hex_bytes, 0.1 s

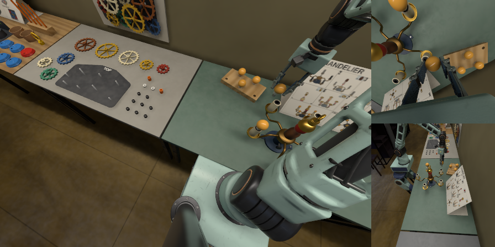R 413 460 397, -1 100 0, -70 -1 71, 42. Base. Camera 683, 0 90 44, 100 0 0

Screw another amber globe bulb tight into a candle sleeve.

8177957D97FF7FE7D6BBB800800800
